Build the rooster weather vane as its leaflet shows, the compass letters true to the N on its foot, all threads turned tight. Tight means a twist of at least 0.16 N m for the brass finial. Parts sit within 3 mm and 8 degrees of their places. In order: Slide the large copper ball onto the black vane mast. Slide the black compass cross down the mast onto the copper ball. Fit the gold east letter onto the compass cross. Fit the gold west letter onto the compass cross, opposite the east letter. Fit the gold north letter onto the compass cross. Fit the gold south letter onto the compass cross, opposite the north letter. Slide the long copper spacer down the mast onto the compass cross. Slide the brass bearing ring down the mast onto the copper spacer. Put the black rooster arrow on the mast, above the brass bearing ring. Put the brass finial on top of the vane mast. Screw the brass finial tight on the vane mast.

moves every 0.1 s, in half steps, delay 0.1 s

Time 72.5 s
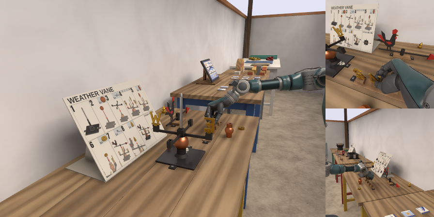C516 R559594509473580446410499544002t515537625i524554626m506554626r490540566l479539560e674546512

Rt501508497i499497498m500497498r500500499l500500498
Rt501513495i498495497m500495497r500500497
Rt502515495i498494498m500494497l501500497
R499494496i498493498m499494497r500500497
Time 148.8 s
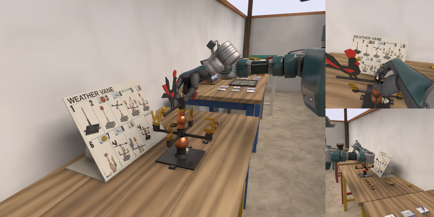C516 R517551451465583456420497559015t517532625i525563626m507561625r490543556l478542550e579534532

R520458518t500498499i499501499m501503499e509478519
R521458522t500495500i500504500m500505500r500499502l500499501e510478517
R512468522t499491500i500509500m499510500r500499504l501498505e511484520
R507480521t499487500i500513500m499514501l500499504
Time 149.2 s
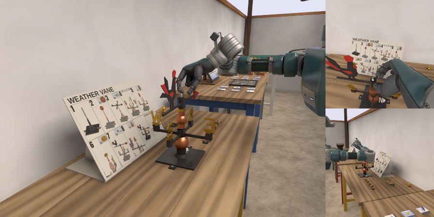C516 R521543455465583456420497559020t517529624i524565625m508564625r490542556l478541551e581530535

R501496534501500498500t499489500i499510500r500499506l501498504
R496504553503502497500m499506500l500499504
R491514574503504497500r500500504l501499504
R490520588503506497500r500500502
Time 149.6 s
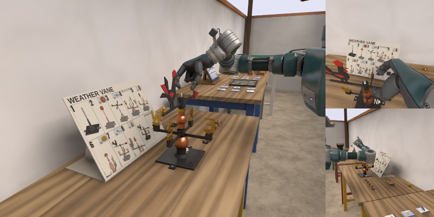C516 R521541464466584457420498560045t515517624i524577625m507578625r490541562l479539556e585530541

R487522598505506495500r500500502e551512556
R486522600505506495500l500500501e554506553
R485524598505508495500e550506545
R485526598506508493500r500499501e549510541
